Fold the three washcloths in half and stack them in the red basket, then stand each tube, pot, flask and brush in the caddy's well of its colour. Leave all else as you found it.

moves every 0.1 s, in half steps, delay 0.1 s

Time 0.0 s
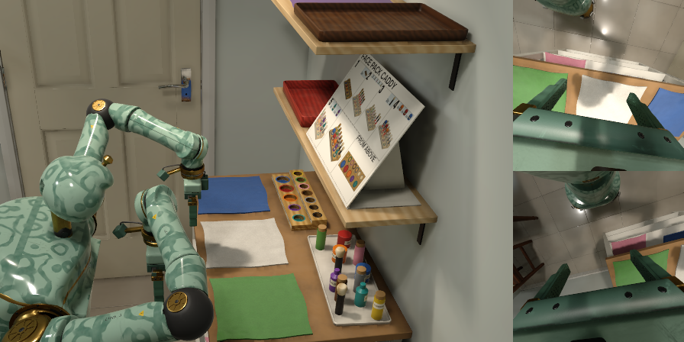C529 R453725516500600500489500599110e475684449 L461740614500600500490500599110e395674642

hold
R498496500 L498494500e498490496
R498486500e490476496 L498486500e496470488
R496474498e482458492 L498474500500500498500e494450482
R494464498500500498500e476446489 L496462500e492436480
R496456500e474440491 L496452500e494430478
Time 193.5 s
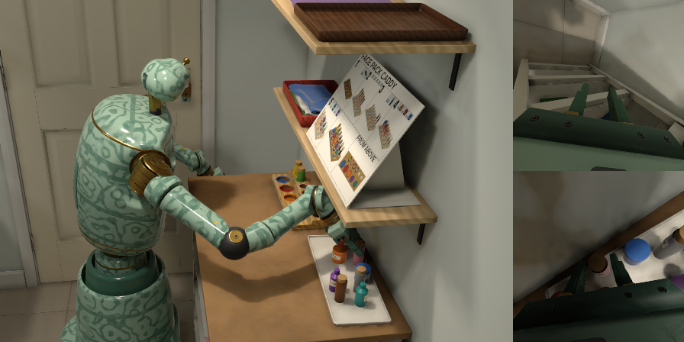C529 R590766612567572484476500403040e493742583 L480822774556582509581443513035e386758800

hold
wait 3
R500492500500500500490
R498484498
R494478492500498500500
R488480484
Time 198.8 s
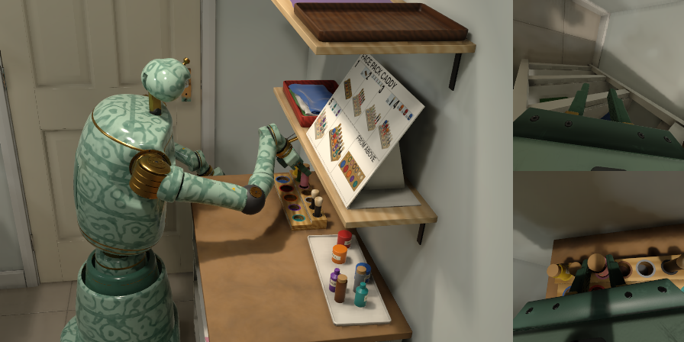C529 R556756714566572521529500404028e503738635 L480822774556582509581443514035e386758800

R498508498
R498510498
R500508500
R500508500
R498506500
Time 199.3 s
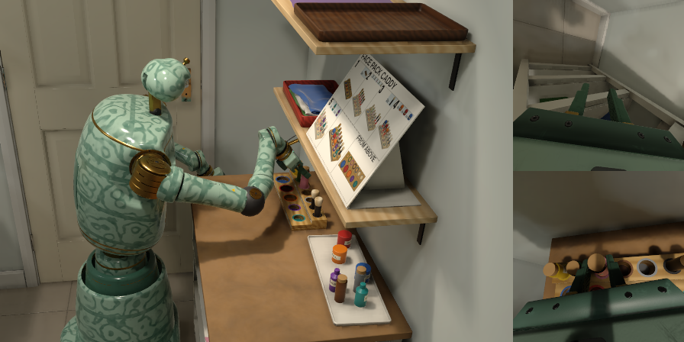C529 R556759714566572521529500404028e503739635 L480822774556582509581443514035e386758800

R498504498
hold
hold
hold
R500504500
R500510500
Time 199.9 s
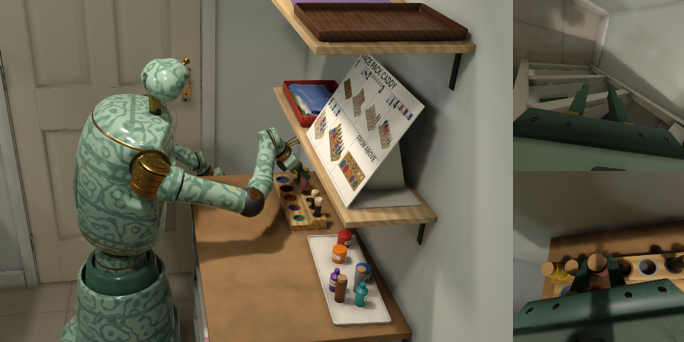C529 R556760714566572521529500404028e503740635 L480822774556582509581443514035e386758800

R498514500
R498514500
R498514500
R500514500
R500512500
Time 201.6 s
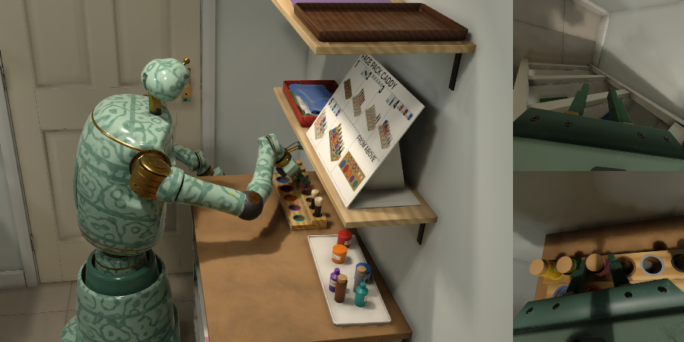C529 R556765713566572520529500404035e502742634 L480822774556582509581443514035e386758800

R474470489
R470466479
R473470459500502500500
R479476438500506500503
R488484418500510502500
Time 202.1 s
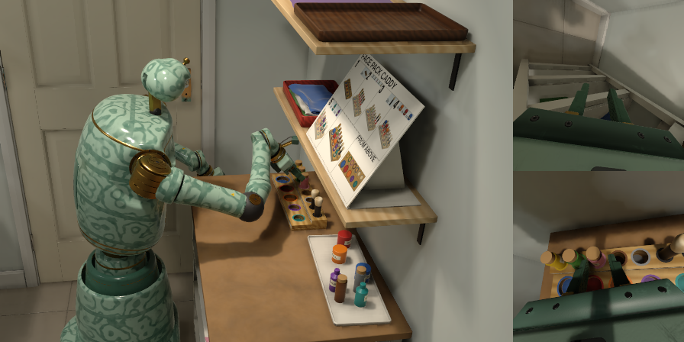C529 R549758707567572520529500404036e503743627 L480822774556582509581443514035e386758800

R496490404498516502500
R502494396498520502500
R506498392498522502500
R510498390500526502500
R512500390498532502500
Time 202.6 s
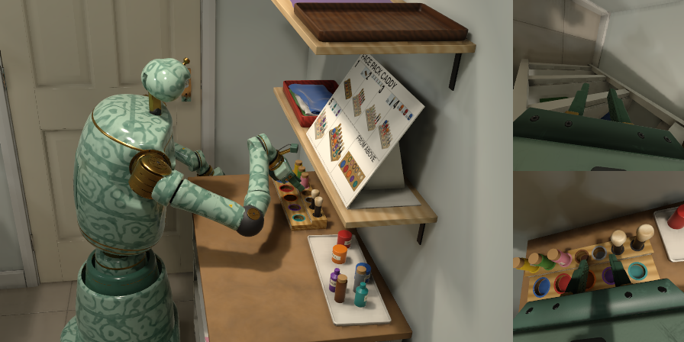C529 R549756682568572510514501401038e501744609 L480822774556582509581443514035e386758800

R512500396498534504500e489498448
R512500400498534504503e487498452
R512500404500534502500
R512500404500534502500
R510500402500534502500
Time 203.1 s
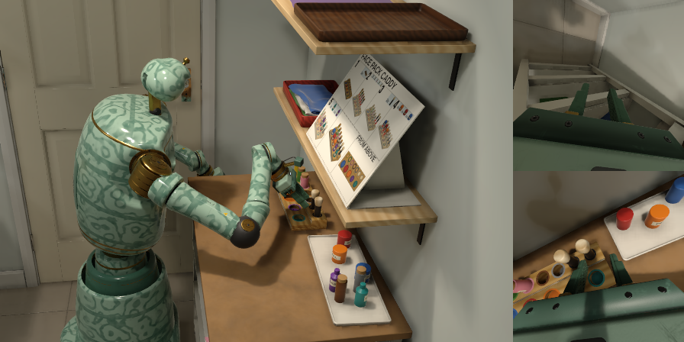C529 R552755656567574490484501401041e498742595 L480822774556582509581443513035e386758799

R510498400498534502500
R510500402498534502500
R510500406500534504500
R510500410500534504500
R508500412500534502500
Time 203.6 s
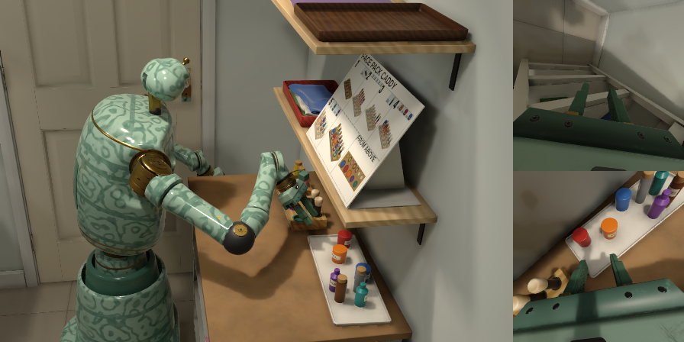C529 R554755630559575471455500410041e494737583 L480822774556582509581443514035e386758799

R508502412500534502500
R510500408500532502500e483492468
R512500404502532502500
R514502400502530502500
R514500398500526500500
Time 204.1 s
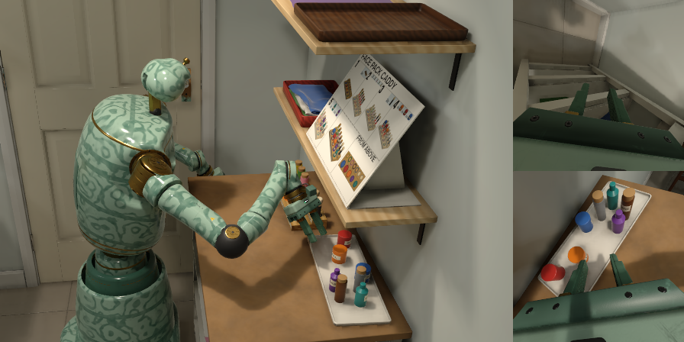C529 R557756606547576456431500428041e489735574 L480822774556582509581443514035e386758800

R516502402498520500500
R520502412500514500500
R522504424500510500500
R519506436500508500500
R519506448500506500500
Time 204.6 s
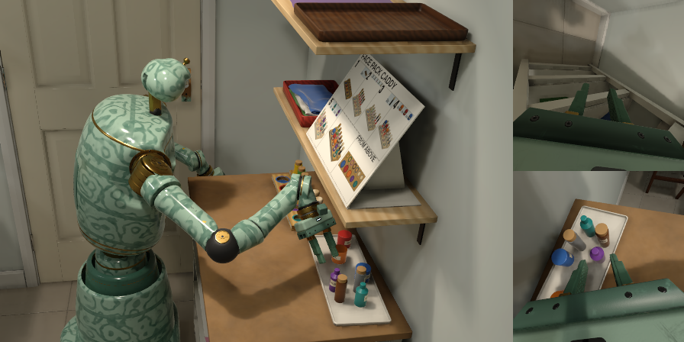C529 R562757582539577449421500439041e485734568 L480822774556582509581443513035e386758800

R515504460
R511502470
R506500484
hold
hold
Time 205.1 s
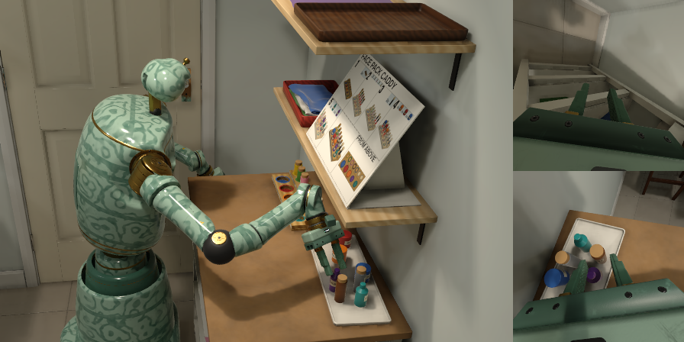C529 R565758574538577449419500441041e484733567 L480822774556582509581443513035e386758800

hold
hold
hold
R506508492
R512520484
R514528480
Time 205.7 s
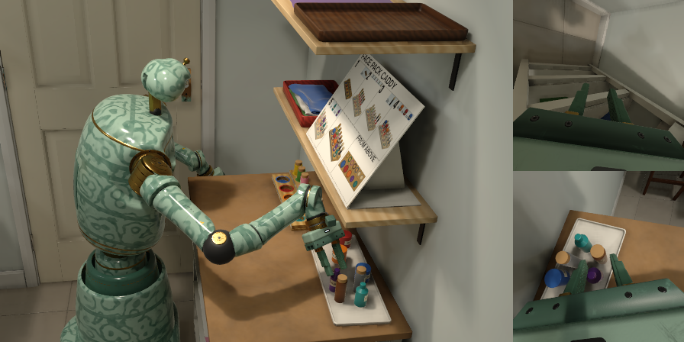C529 R566759573538577449419500441041e484734568 L480822774556582509581443514035e386758800

R514530480
R512524482
R508518486
R504508492
R500502498
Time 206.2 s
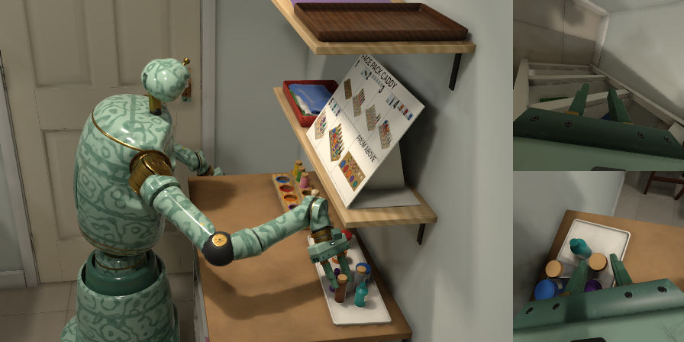C529 R569766569538577449419500441041e483736568 L480822774556582509581443514035e386758800

hold
R498500500500502500481
hold
hold
hold
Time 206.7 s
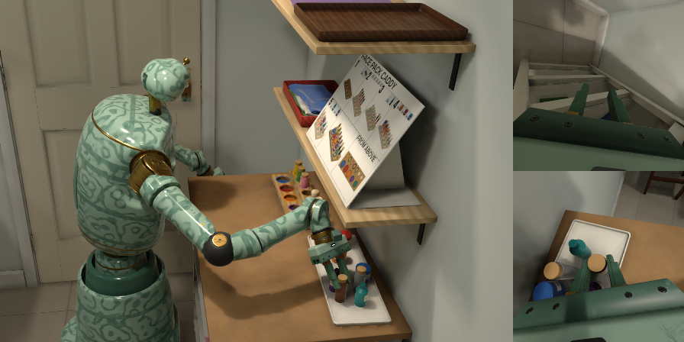C529 R569766569537577448419500441028e483736568 L480822774556582509581443513035e386758800

hold
R500500500500500500490
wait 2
R500492500
R498484500
R492476496500498498500
R484472492500496498500
R472476485500492500500
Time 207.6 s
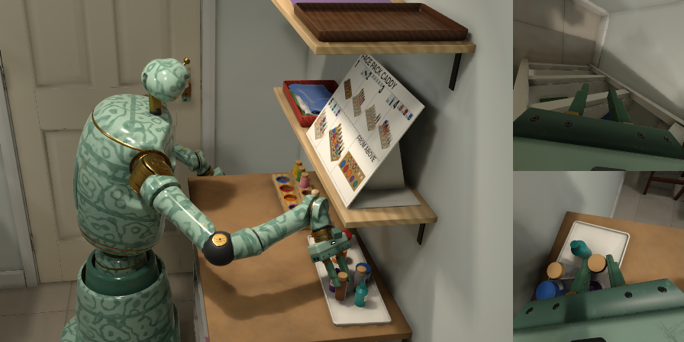C529 R568763568538577448420500441028e482734566 L480822774556582509581443514035e386758800

R460480483500490500500
R454482487500484500500
R454482501500478500500
R457484525500474502500
R461484549500470502500
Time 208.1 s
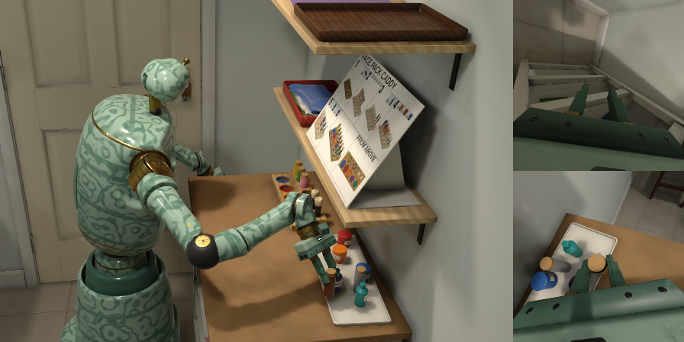C529 R558758567546576454429500430028e471729556 L480822774556582509581443513035e386758800

R469486569500468500500
R472490579500468500500
R480494582500468500500
R486494584502468500500
R490496588502468500500
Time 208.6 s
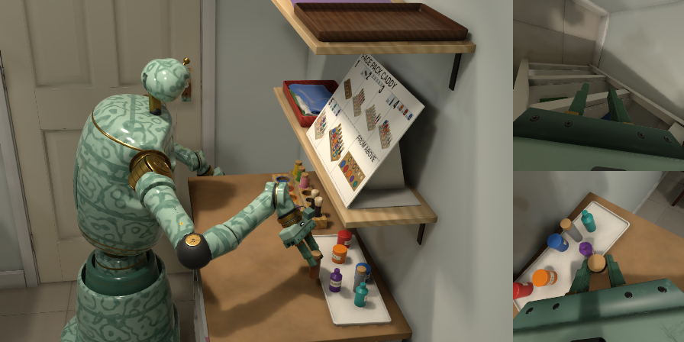C529 R551755586556576469452500412028e469729555 L480822774556582509581443513035e386758800

R490496588500468500500
R490498590500468500500
R492498592502468500500
R492498592502468500500
R492498592500470500500
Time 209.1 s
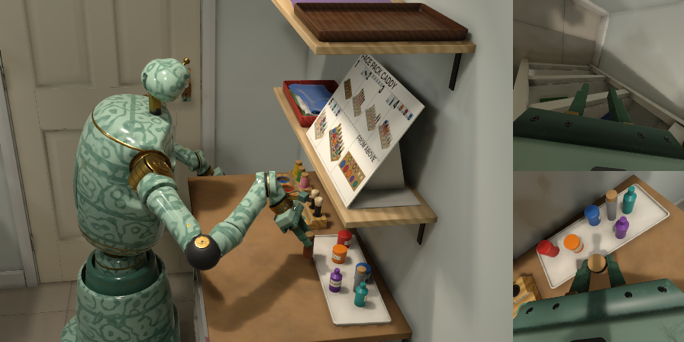C529 R549755609563577487479500402028e476733560 L480822774556582509581443513035e386758800

R490498592500472500500
R492498592500474500500
R492498592500474500500
R492498592502476500500
R492498592502480500500
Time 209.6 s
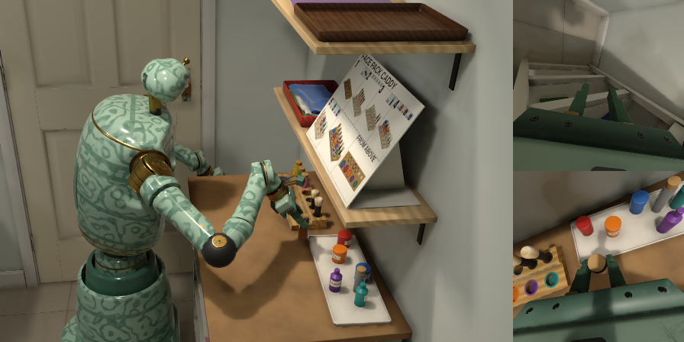C529 R547755634564577502504500400028e486738572 L480822774556582509581443513035e386758800

R492498592502484500500
R494496592500484498500
R494498592500484498500
R496498592502486500500
R496498592502486500500e530512575
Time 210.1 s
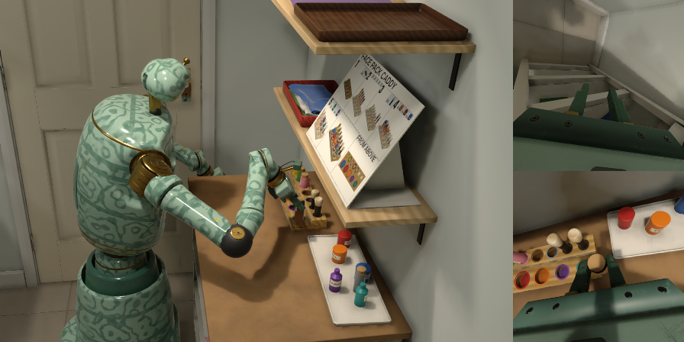C529 R546755658563577512519500402028e496740589 L480822774556582509581443513035e386758800

R498496592500488500500e526510577
R500498592500490500500
R502496590502492500500
R504498588502492498500
R508498582
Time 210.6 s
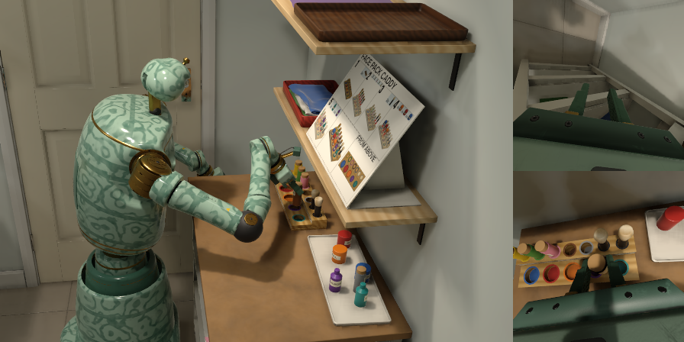C529 R546754682561577518528500404028e503741609 L480822774556582509581443514035e386758799

R514498572
R523500559
R529502547
R533500533
R532500521
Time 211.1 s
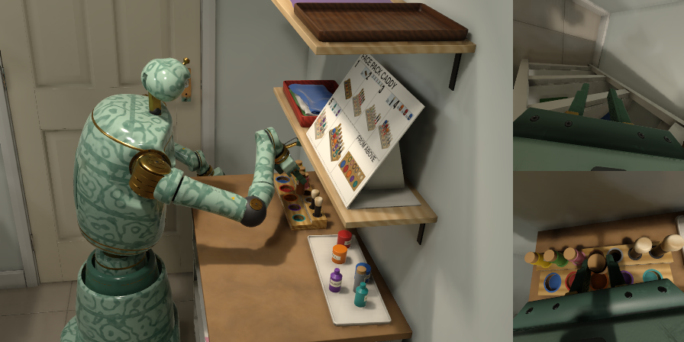C529 R552755699561577518529500404028e504739624 L480822774556582509581443514035e386758799

R528502511
R522502506
hold
R504498498500500500500
hold
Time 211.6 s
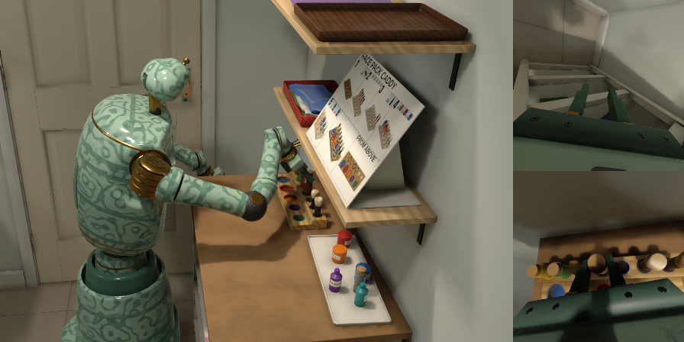C529 R558756702562576519529500404028e504738626 L480822774556582509581443514035e386758799

hold
R498500500
R496502502
R496508502
R498510500
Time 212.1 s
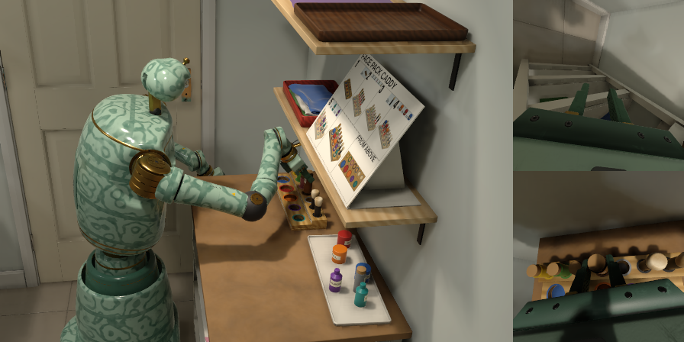C529 R557756702561577519529500404028e504738626 L480822774556582509581443514035e386758799

R498510498
R498510498
R498508500
R500508500
hold
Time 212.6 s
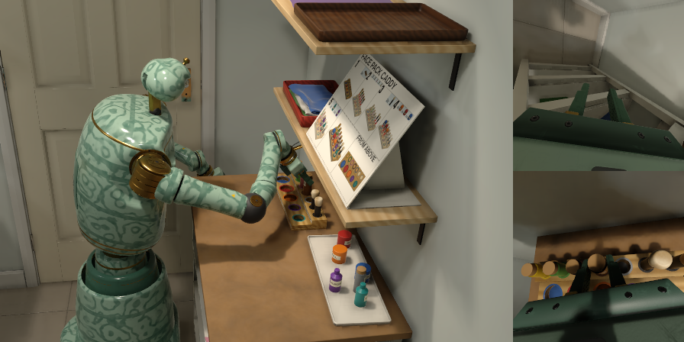C529 R557759702561577519529500404028e504740626 L480822774556582509581443514035e386758799

hold
hold
R498504500
R498510500
R498514500
R500516498
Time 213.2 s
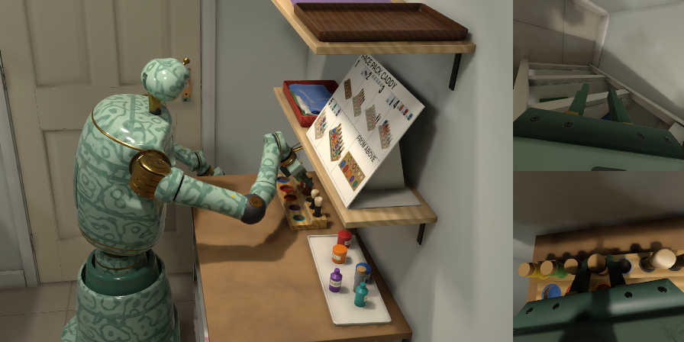C529 R557761702561577519529500404028e503741626 L480822774556582509581443514035e386758799

R500516498
R498514500
R498510500
R500506500
hold
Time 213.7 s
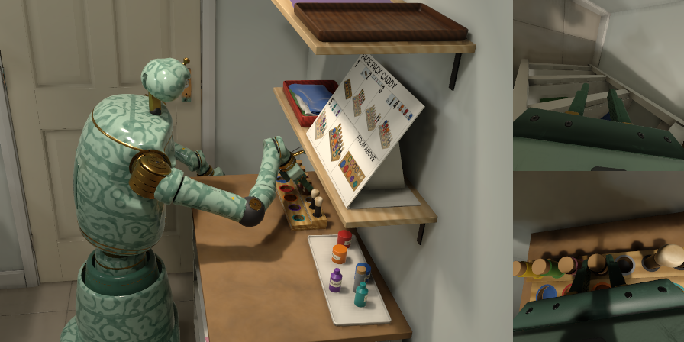C529 R557765702561577519529500404028e503743625 L480822774556582509581443514035e386758799

hold
R498500500500500500510
R498500500500500500507
hold
hold
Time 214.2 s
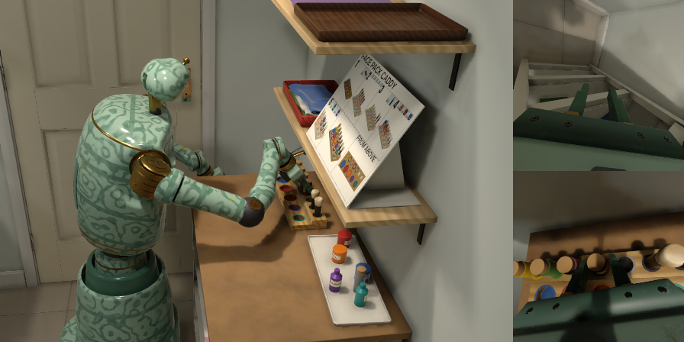C529 R557765702561577519529500404035e503743625 L480822774556582509581443514035e386758799

hold
hold
R492490498
R484480496
R478468490
R474464483e502498490
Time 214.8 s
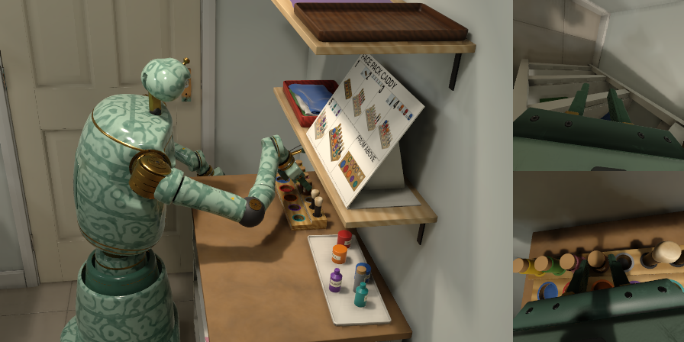C529 R555762701562577519529500404035e503742624 L480822774556582509581443514035e386758799

R477462469
R483462452500504500500
R495464432500508498500
R502472416500512498503
R508482404500518498500
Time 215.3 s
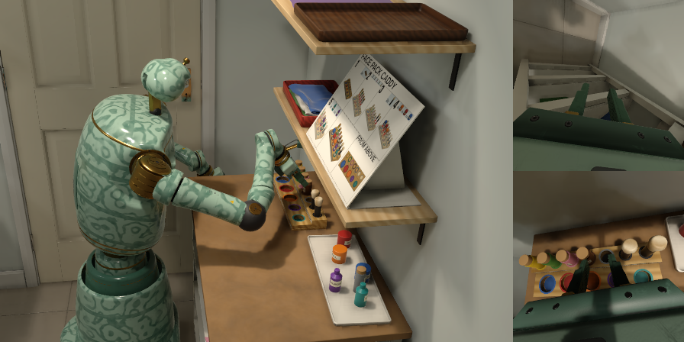C529 R551752687563576516525500403038e504740613 L480822774556582509581443514035e386758800

R512490400500522498500
R516496398500526496500
R520498400500528494500
R522498404498530494500
R522498408498532496503
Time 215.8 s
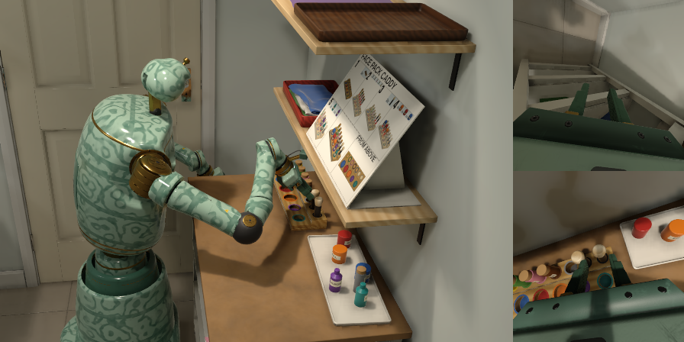C529 R556751661569573502502500400038e500739596 L480822774556582509581443513035e386758800

R522498410498532496500e485500464
R522498412500532494500
R522500410498532494500
R522500410498532494500
R520500412498530494500
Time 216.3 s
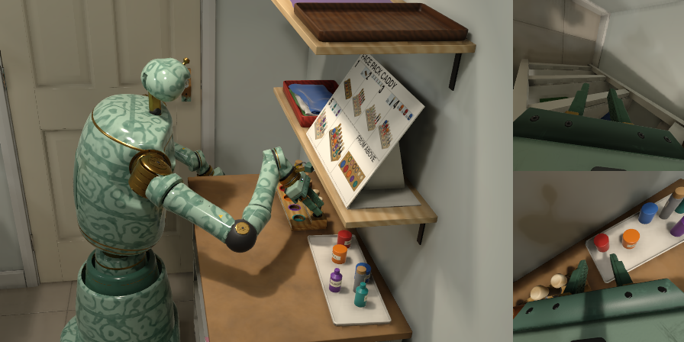C529 R561751638570569481473500404041e496739586 L480822774556582509581443513035e386758799

R518500414496530494500
R518502414496532494500
R518504414496532494500
R520504410496530494500
R524504406496528496500
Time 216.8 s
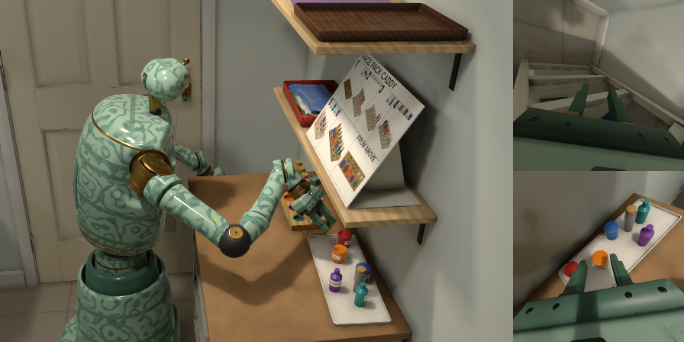C529 R566752615565564460448500415041e492738579 L480822774556582509581443514035e386758799

R526506409498524496500
R526510413498518496500
R528514425498512498500
R527518435498510498500
R525520449
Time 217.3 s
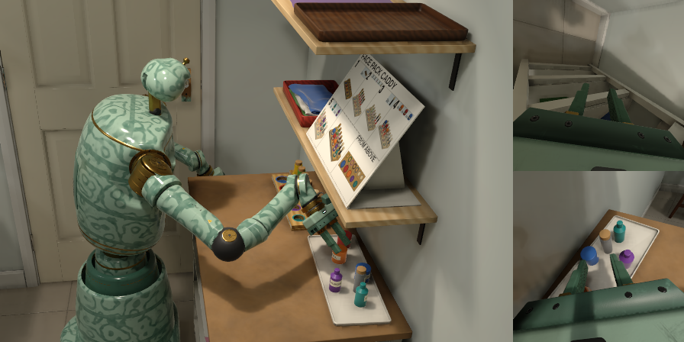C529 R574755593559562449435500424041e488736574 L480822774556582509581443513035e386758799

R521520458498504500500
R517516468
R512512478500500498500
R506506488
hold
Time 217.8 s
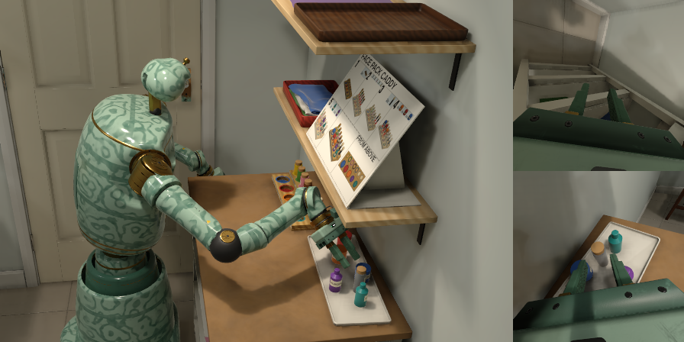C529 R578759585559562448433500425041e487736573 L480822774556582509581443513035e386758799

R500498500500500500500
hold
R500500498
R508506492
R516514484
R522520480
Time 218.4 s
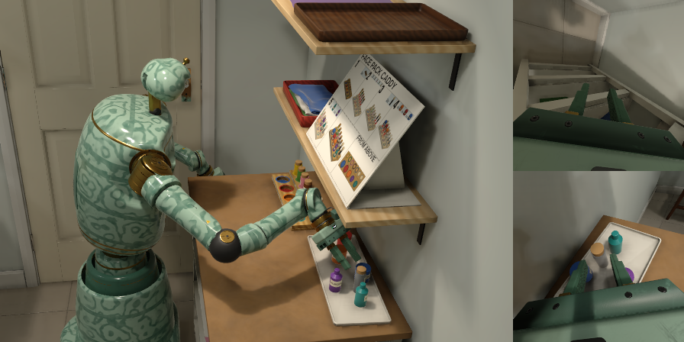C529 R579760584559562447433500426041e488736573 L480822774556582509581443513035e386758799

R522522478
R518520482
R514514488
R508506492
hold
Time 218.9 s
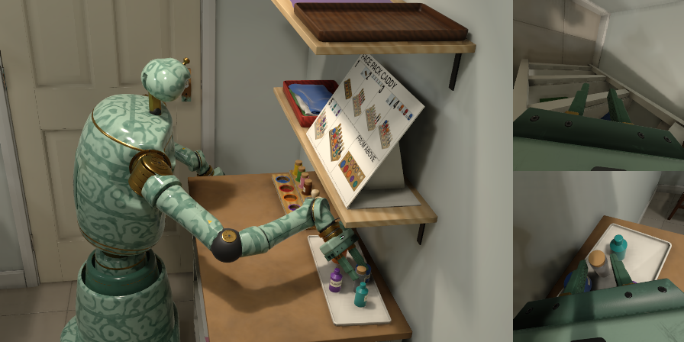C529 R584765579558562447433500426041e488737574 L480822774556582509581443514035e386758799

hold
R498500502500500500480
hold
hold
hold
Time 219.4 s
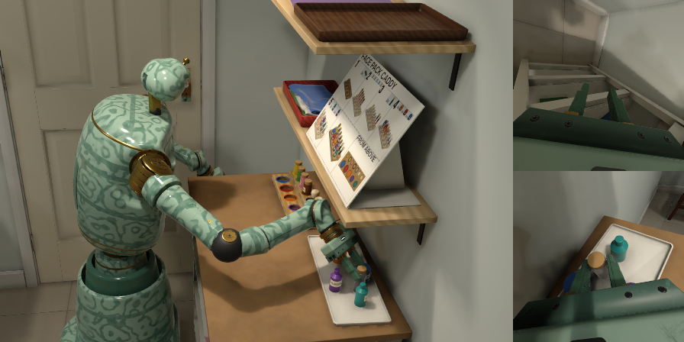C529 R584765579559562447433500426029e488737574 L480822774556582509581443513035e386758799

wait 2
R498492500500500500490
R498484500
R494476506500498500500
R488476516500496500500
R477482528500492500500
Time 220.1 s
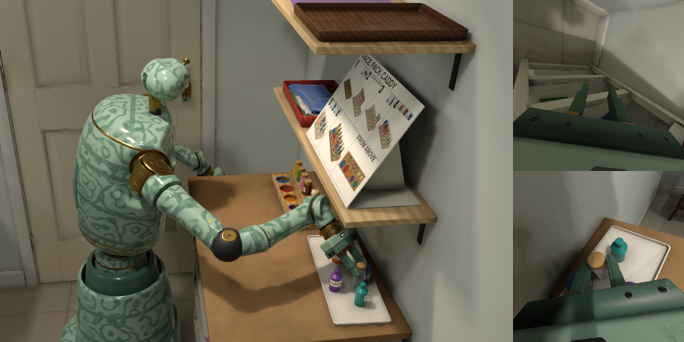C529 R583761581559562448434500424029e488736573 L480822774556582509581443514035e386758799

R467488537500488500500
R457490543500482500500
R449488545500478500500
R435486539500474500500
R427482530500470500500
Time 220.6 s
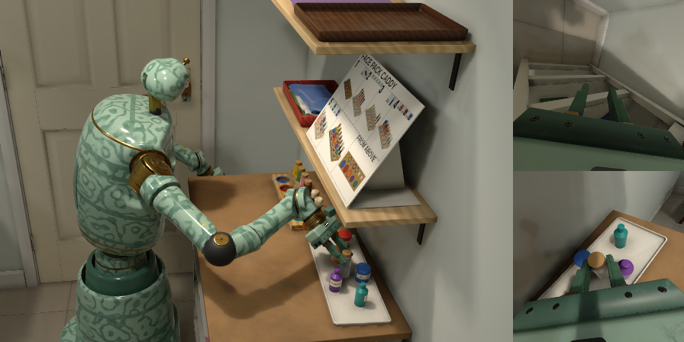C529 R571758592568561459448500414029e481735566 L480822774556582509581443514035e386758799

R429482532500468500500
R437484543500468502500
R447486561500468502500
R454488575502470500500
R462490585500472500500
